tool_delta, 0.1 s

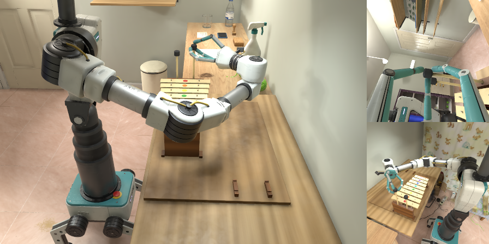R 46 425 1137, -69 1 73, -24 94 -23, 22, tips 0 -17 199, 16 8 199, -15 8 199. Base. Camera 699, 0 57 82, 100 0 0

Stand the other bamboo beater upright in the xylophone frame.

R511526500500500500485t500504499i494495498m504498499 B500500500
